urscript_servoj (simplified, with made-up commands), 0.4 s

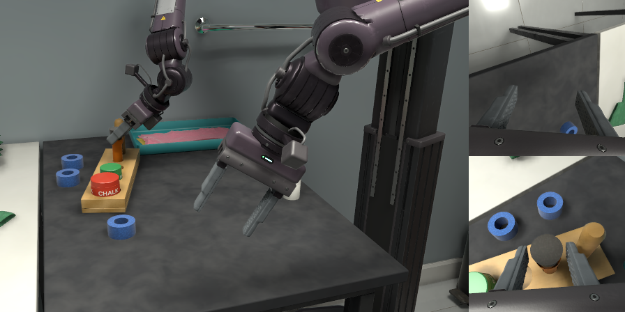R joints 76 59 -125 100 -42 -60 -3, 456 -425 100, 45 -55 -70, -78 -63 0, 44. L joints 78 46 -105 89 -36 -10 1, 589 156 161, 39 -30 -87, 70 -52 49, 70. Torso joints 876. Base. Camera 999 654 487, -61 -71 -35, -77 64 2
right: servoj([1.3264, 1.0270, -2.1889, 1.7518, -0.7290, -1.0519, -0.0484])
right: rq_move(152)
left: servoj([1.3648, 0.7941, -1.8358, 1.5551, -0.6337, -0.1714, 0.0217])
left: rq_move(94)
set_torso([0.876])
set_base([0.000, 0.000, 0.0000])

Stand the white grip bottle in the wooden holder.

right: servoj([1.4035, 1.1504, -2.1111, 1.9333, -0.8913, -1.0482, -0.0481])
right: rq_move(115)
left: servoj([1.3651, 0.7948, -1.8356, 1.5566, -0.6339, -0.1724, 0.0222])
set_base([0.000, 0.000, 0.0002])
